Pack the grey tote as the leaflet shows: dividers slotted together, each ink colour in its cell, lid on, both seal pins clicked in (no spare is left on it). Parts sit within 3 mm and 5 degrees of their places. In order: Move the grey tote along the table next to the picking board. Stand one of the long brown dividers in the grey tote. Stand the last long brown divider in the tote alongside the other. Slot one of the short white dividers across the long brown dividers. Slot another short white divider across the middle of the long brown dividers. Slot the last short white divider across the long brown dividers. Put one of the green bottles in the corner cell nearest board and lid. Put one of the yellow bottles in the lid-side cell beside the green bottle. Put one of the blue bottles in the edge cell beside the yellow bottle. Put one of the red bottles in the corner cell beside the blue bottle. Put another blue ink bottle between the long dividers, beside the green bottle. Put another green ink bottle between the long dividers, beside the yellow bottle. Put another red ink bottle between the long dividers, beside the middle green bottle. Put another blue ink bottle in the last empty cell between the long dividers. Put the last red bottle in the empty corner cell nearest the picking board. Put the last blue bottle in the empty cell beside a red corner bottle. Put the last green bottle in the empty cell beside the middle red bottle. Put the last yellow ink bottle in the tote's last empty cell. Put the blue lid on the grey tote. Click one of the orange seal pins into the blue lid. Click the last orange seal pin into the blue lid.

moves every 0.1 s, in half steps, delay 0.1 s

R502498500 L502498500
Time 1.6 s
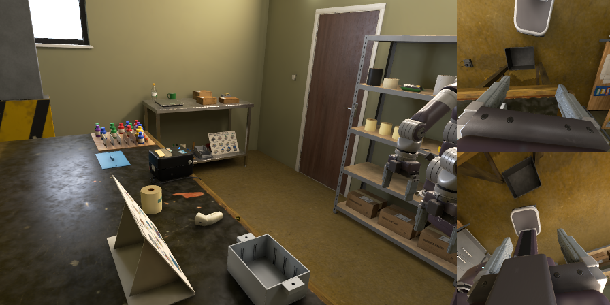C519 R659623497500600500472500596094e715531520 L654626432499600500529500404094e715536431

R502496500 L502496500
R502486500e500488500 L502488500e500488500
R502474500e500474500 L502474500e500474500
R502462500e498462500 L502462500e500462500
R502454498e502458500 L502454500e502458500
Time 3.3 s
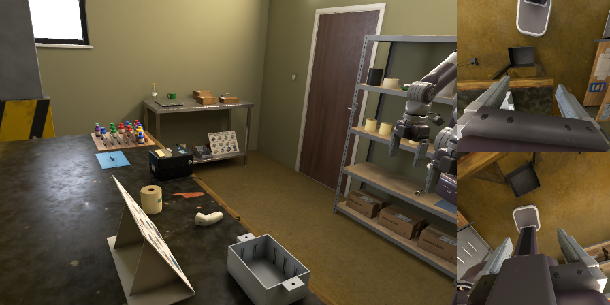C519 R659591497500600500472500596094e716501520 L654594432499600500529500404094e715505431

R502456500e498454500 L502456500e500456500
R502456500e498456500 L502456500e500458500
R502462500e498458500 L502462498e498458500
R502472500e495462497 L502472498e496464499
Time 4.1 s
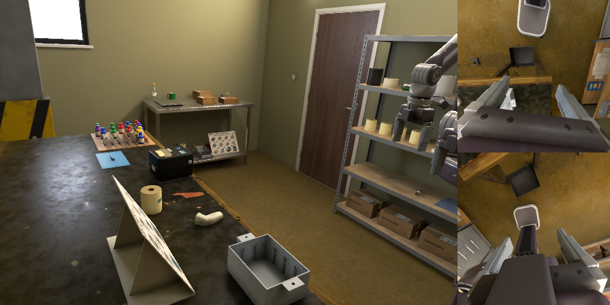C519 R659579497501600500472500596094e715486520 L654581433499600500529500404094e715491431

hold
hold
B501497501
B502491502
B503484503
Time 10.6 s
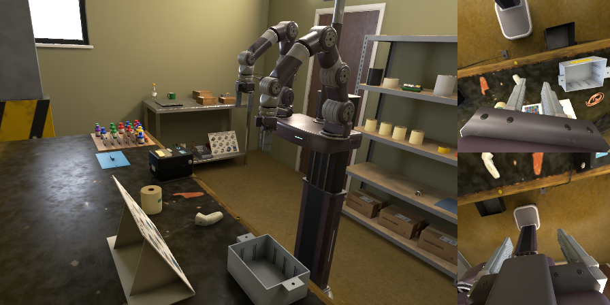C519 R525578618500600500451500587094e575486653 L543597527499600501510501400033e590496553

L532552413497540501500
L533552414498540499500
L533552414498540499500
L533554414497540501500
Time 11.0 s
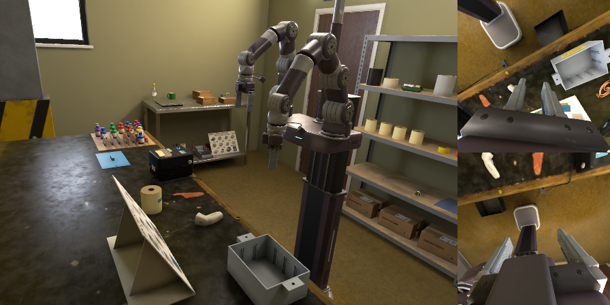C519 R525578618500600500451500587094e575486653 L550609509500600501481501402033e587503540

L532554413497540501500
L532552413497540501500
L532552413497540501500
L533552414497540501500
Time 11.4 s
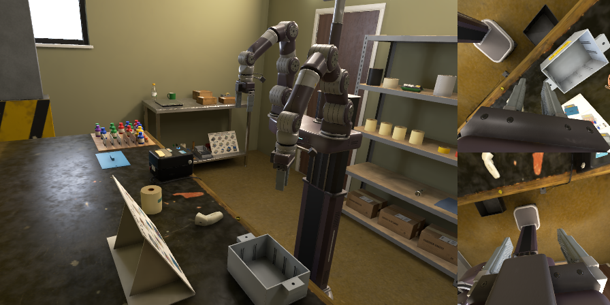C519 R525578618500600500451500587094e575486653 L556620491500600502454501411033e586513527

L533554414497540501500
L532556418497540501500
L528560421497540501500
L527562429497538501500
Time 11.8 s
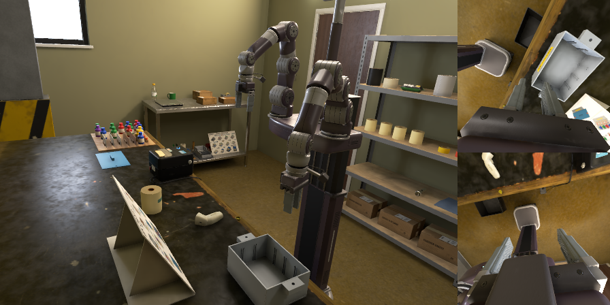C519 R525578618500600500451500587094e575486653 L562632473500600502431501428033e588526514

L523562436497536501500
L518548453496528500500
L512532470496518500500
L506514487497508501500
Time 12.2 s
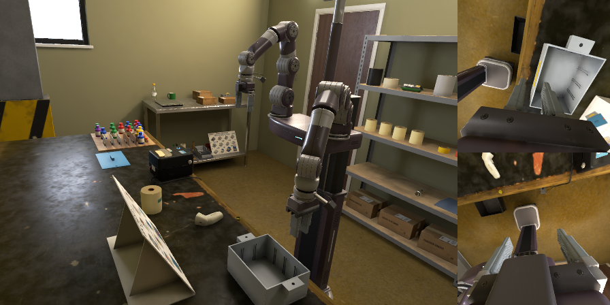C519 R526578618500600501451500587094e575486653 L567645459501600502415501447033e590541505

L501504498
hold
hold
hold
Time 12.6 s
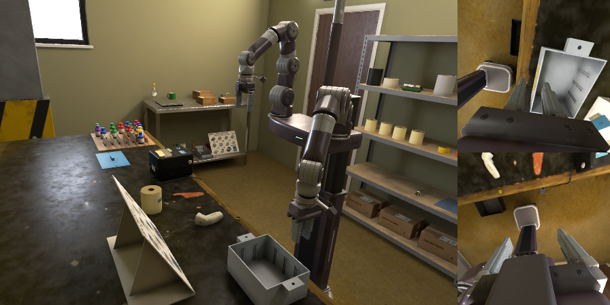C519 R526578618500600501451500587094e575486653 L567647458500600501413501450033e590544504

hold
hold
L502494505
hold
hold
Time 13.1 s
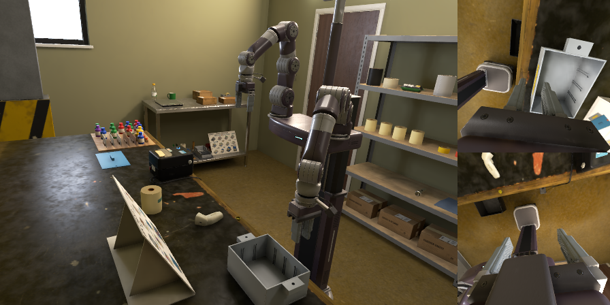C519 R526578618500600501451500587094e575486653 L568647458500600501413500450033e590543504

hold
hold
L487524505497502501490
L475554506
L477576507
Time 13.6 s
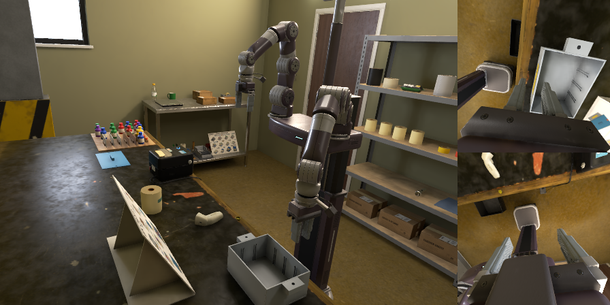C519 R526578618500600501451500587094e575486653 L567648458500600500413500451024e590544504

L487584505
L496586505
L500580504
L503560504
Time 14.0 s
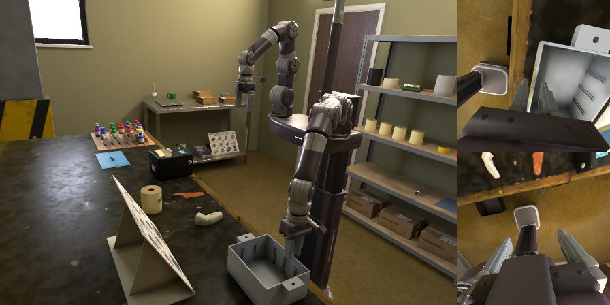C519 R525578618500600501451500587094e575486653 L563665458500600500413500451023e587560502

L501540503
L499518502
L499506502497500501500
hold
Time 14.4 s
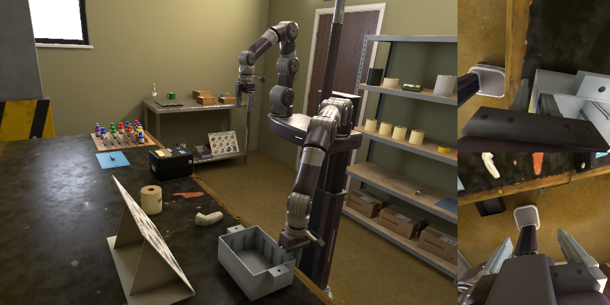C519 R526578618500600501451500587094e575486653 L563675459500600500413500451023e587569502

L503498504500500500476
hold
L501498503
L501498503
